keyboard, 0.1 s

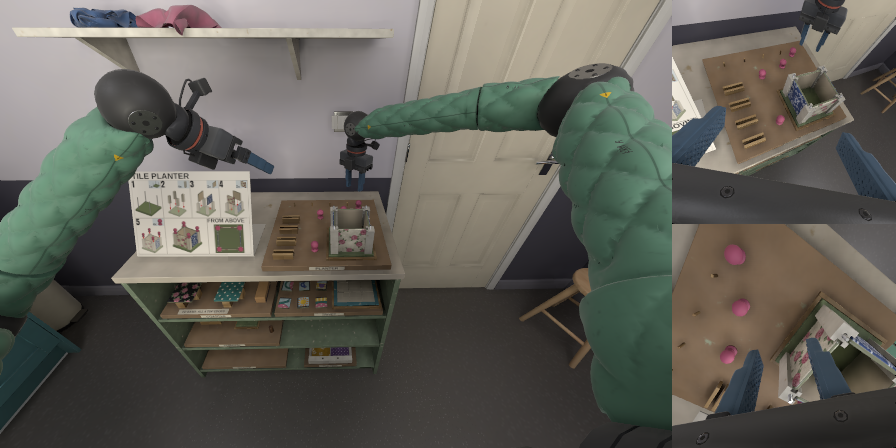R 69 421 780, 0 100 -1, 75 0 -67, 44. L -193 212 498, 42 66 62, 84 -2 -54, 110. Base. Camera 622, 0 61 79, 100 0 0

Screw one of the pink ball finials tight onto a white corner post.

R> d2 f5 w9 q7
